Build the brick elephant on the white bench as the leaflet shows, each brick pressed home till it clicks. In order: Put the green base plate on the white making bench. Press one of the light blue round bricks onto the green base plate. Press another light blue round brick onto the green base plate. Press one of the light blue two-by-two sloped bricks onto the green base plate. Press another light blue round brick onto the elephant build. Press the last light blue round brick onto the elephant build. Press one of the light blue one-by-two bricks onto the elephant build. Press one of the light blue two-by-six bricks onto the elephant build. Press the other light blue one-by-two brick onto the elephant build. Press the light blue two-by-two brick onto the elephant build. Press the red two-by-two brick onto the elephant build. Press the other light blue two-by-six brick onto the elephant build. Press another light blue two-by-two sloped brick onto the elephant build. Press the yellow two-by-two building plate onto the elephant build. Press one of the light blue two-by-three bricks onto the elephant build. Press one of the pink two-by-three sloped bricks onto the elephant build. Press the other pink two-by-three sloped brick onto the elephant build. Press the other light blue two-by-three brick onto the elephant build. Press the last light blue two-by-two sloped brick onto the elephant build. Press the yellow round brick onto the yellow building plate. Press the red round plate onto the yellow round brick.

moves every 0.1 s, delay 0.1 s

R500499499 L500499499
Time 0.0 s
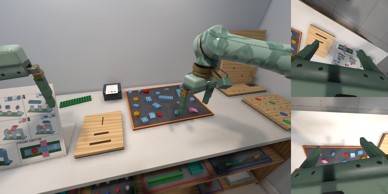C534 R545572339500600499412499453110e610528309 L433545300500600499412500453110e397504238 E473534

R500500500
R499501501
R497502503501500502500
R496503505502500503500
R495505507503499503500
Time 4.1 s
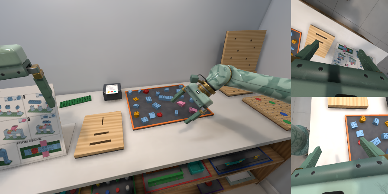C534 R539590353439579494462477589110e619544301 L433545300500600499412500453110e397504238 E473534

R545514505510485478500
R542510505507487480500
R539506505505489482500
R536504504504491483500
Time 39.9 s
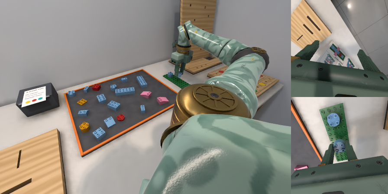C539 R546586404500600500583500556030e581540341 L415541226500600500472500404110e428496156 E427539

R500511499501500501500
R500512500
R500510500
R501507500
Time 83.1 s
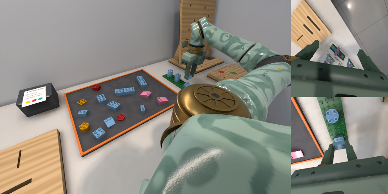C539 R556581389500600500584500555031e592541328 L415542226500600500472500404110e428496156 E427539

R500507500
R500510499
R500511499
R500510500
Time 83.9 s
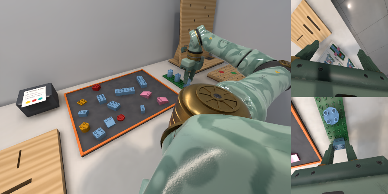C539 R556588389500600500583500556031e592544327 L415542226500600500472500404110e428496156 E427539

R501500498
R502500500
R501500502
R499500502
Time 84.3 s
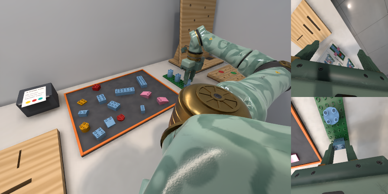C539 R556588389500600500583500556031e592545327 L415542226500600500472500404110e428496156 E427539

R498500501
R499500499
R500500497
R501501498
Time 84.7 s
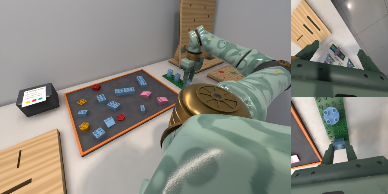C539 R556588389500600500583500556031e592544328 L415542226500600500472500404110e428496156 E427539

R501503500
R501504500
R501505500
R501504501
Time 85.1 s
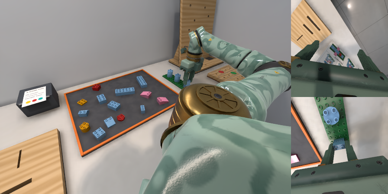C539 R556589389500600500583500556031e592545327 L415542226500600500472500404110e428496156 E427539

hold
R501502501e499504501
R501500500
hold
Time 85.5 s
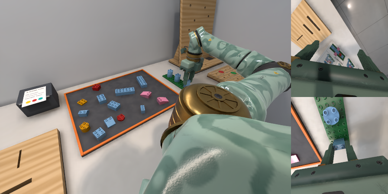C539 R556589389500600500583500556031e592545327 L415542226500600500472500404110e428496156 E427539

R501500500
hold
hold
R500500500500500500527
hold
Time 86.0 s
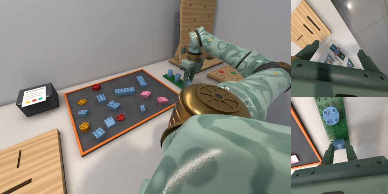C539 R556589389500600500583500556031e592545327 L415542226500600500472500404110e428496156 E427539

hold
hold
R501497500
R500489500
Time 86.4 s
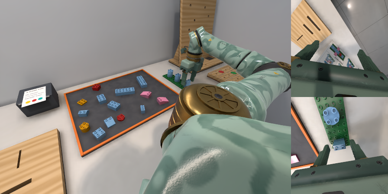C539 R556589389500600500583500556058e592546327 L415542226500600500472500404110e428496156 E427539

R497479500
R487473501501502500500
R475474503500505500500e489490516
R462484506500505500500e483496523
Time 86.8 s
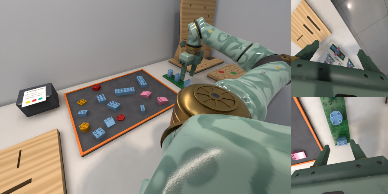C539 R552580390500600500584500554058e591541329 L415542226500600500472500404110e428496156 E427539

R455494507500505500500e479501527
R451498507500505500500e475503529
R451500507500505500500e473499527
R451503507500504501500e472497525
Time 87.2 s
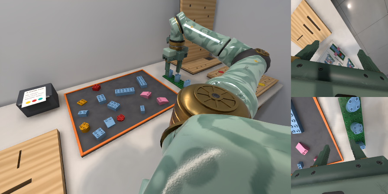C539 R532577392501600500588499547058e581541340 L415542226500600500472500404110e428496156 E427539

R451505507501504501500e472501523
R452508506501505501500e469504523
R454511506500505501500
R455514506500504501500
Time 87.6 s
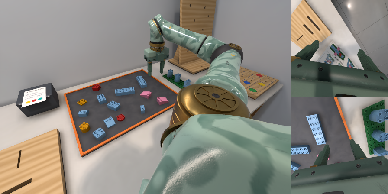C539 R510580395500600500592500540058e568540351 L415542226500600500472500404110e428496156 E427539

R460514506501504501500
R471513504501503501500
R483512503500502500500
R493507501
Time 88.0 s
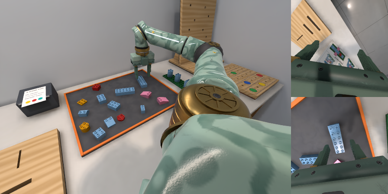C539 R495586397500600500594500535058e556541357 L415542226500600500472500404110e428496156 E427539

hold
R501499500
hold
R501501500
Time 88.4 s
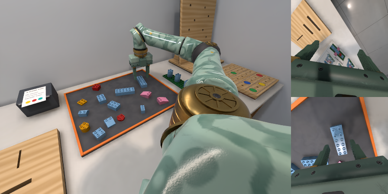C539 R494587397501600500594500535058e554541358 L415542226500600500472500404110e428496156 E427539

R501506500
R501512500
R501514500
R501512500
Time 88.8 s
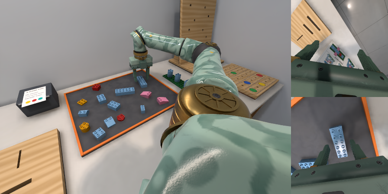C539 R494591397501600500594500535058e554541358 L415542226500600500472500404110e428496156 E427539

R501507500501500501500
R501503500
R500501500
hold
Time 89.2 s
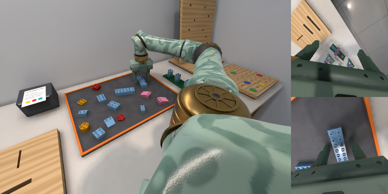C539 R494594398500600501594500535058e555541358 L415542226500600500472500404110e428496156 E427539

hold
R500499499500500500460
R500499499500500500460
R501499499500500500460
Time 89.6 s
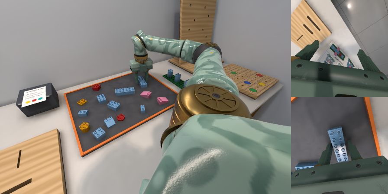C539 R494594398500600501594500535031e555541358 L415542226500600500472500404110e428496156 E427539

R501499500500500500490
R500499500500500500490
R500500500500500500490
hold
hold
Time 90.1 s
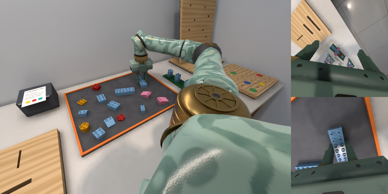C539 R494594398500600500594500535031e555541358 L415542226500600500472500404110e428496156 E427539

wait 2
R501489499
R502478500
R510470502500497500500e503500499
R520467505499495500500
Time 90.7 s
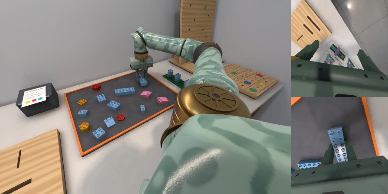C539 R495590398500600501594500535031e555541358 L415542226500600500472500404110e428496156 E427539

R532473509499495500500
R542482511500495499500
R546489512500494499500
R548493512500494499500e520498489
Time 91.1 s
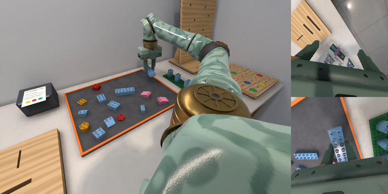C539 R507578401499600500591501542031e561539355 L415541226500600500472500404110e428496156 E427539

R547497512500495499500
R546500512500495500500
R545503512500495500500
R540505510500495499500
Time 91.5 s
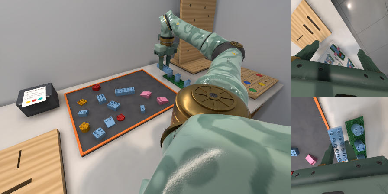C539 R528577407499600500587501550031e570538350 L415542226500600500472500404110e428496156 E427539

R530507508500496499500e508502493
R519508505501497500500
R509505502
hold
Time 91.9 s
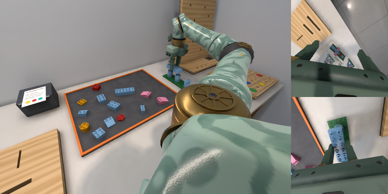C539 R541580411499600500583500555031e574538347 L415542226500600500472500404110e428496156 E427539

hold
R500500500
R500501500
R500503500
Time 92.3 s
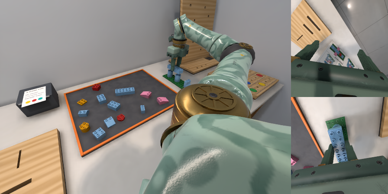C539 R542581411500600500583500555031e574539347 L415542226500600500472500404110e428496156 E427539

R499506500
R500506500
R500504499
R501502499
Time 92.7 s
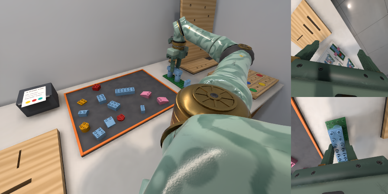C539 R541583411500600500583500555031e574539347 L415542226500600500472500404110e428496156 E427539

R501502500
R501501499
hold
R501501500
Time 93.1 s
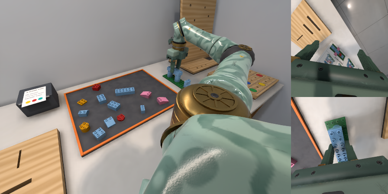C539 R541584411500600501583500555031e574540347 L415542226500600500472500404110e428496156 E427539

R501501501
R500501501
R499501501
R498501500
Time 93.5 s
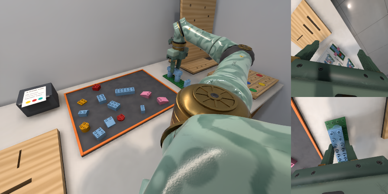C539 R541584411499600500583500555031e574540347 L415542226500600500472500404110e428496156 E427539

R499501498
R500502498
R502505499
R502511500
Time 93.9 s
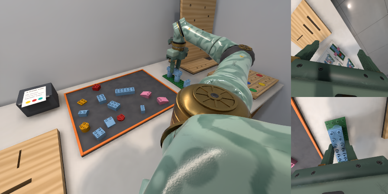C539 R541584411499600501583500555031e574540347 L415542226500600500472500404110e428496156 E427539

R501516501
R501514501
hold
R501508501
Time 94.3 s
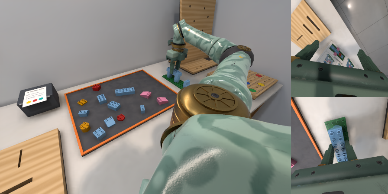C539 R541585412499600501583500555031e574541348 L415542226500600500472500404110e428496157 E427539

R501502501
R501501500
R501501500
hold
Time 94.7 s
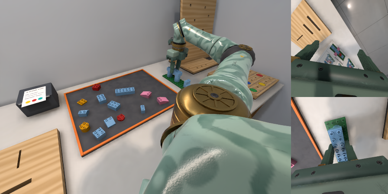C539 R541585411499600501583501555031e574540347 L415542226500600500472500404110e428496156 E427539

hold
R501501500500500499527
Re499503501
hold
hold
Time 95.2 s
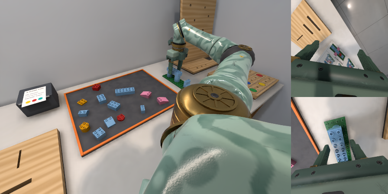C539 R541585411500600501583500555058e574540347 L415542226500600500472500404110e428496156 E427539

R501497499
R500487499
R499477498500498500500
R492472489500491500500
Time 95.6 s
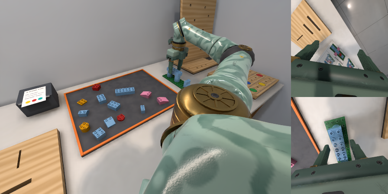C539 R541583411500600501583500555058e574539347 L415541226500600500472500404110e428496156 E427539

R483473477499484500500e505489495
R475483467499481500500e508496493
R471494461500482500500e509502493
R468501458500482500500e507505494
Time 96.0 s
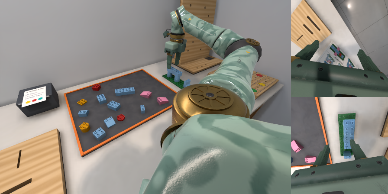C539 R535573402500600500570500571058e576535345 L415542226500600500472500404110e428496156 E427539

R468505457499482500500e505507496
R468510457499482500500
R470514459499482500500
R471516461498483501500
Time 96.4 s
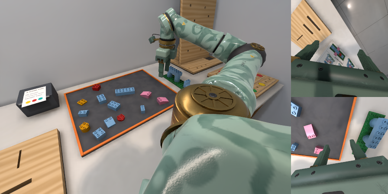C539 R521575384501600501549499587058e579538343 L415542226500600500472500404110e428496156 E427539

R472516464498484501500e495512505
R478512471499487500500
R485508480500491500500
R493505489499496501500
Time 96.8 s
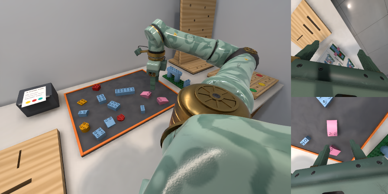C539 R510581368501600501527499596058e577541345 L415542226500600500472500404110e428496156 E427539

R498501496499499501500
hold
R500500500
B499500501
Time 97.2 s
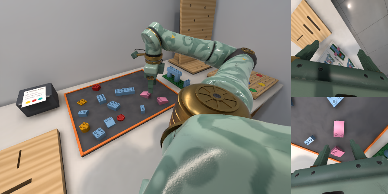C539 R508582366500600500523500597058e576542345 L415542226500600500472500404110e428496156 E427539

B490498510
B476495526
B465492538
B462491541
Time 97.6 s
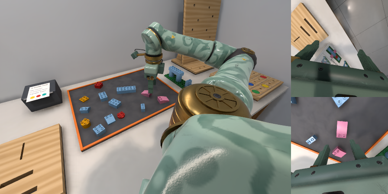C539 R508582366500600500523500597058e576542345 L415542226500600500472500404110e426496158 E427539

B468493535
B482496520
hold
hold
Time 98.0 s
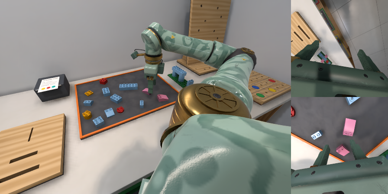C539 R508582366500600500523500597058e575542346 L415542226500600500472500404110e427497156 E427539

hold
hold
hold
hold
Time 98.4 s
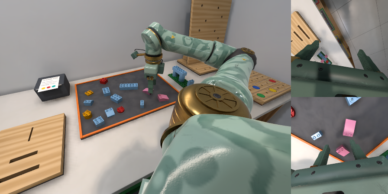C539 R508582366500600500523500597058e576542345 L415542226500600500472500404110e428496156 E427539

R494502491500496500500
R487505481500491500500
R480509474500488500500
R477511471500486501500
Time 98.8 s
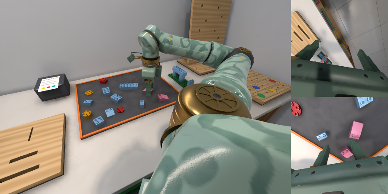C539 R504584360501600500515500599058e574542347 L415542226500600500472500404110e428496156 E427539

R481511475500488501500e487505509
R487508482500491500500
R493503491
hold
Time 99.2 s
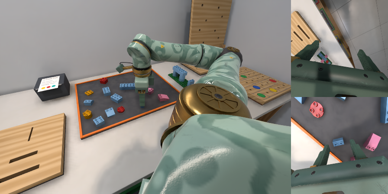C539 R497588351501600501499499600058e569543351 L415541226500600500472500404110e428496156 E427539

hold
R501500500
R500501500
R501505499499499501500
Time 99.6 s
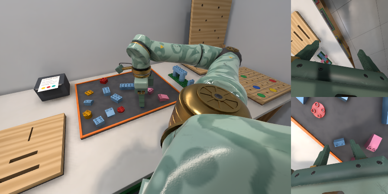C539 R497588351500600500499500600058e568543351 L415541226500600500472500404110e428496156 E427539

R502510499
R502512500500499500500
R501511500
R500507500
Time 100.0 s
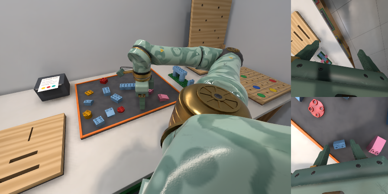C539 R497593351500600500497500600058e569543350 L415541226500600500472500404110e428496156 E427539

R500503500
hold
hold
R501500500500500500460
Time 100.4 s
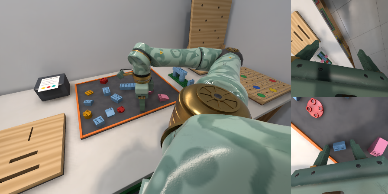C539 R497594351500600500497500600058e569543350 L415541226500600500472500404110e428496156 E427539

R501500500500500500460
R500499500500500500460
R500499499500500500490
R501500499500500500490
